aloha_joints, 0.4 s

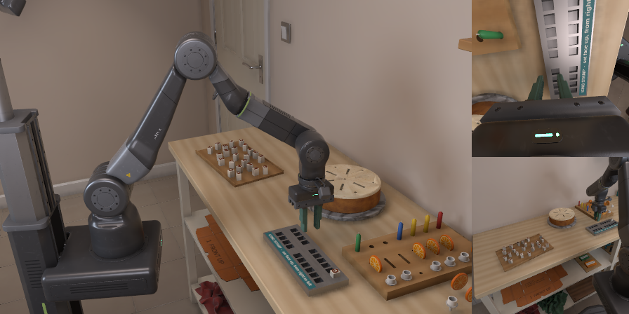R joints 1 43 80 -1 57 -105, 593 -80 74, 0 -1 -100, -97 -24 0, 27. Torso joints 466. Base. Camera 340 -1179 802, 5 91 -42, 100 -7 -4
[0.023, 0.751, 1.392, -0.012, 0.996, -1.833, 0.25, 0.466, 0.000, 0.000, 0.000]

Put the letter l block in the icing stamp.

[-0.209, 0.692, 1.486, -0.003, 0.962, -1.566, 0.25, 0.466, 0.000, 0.000, 0.000]
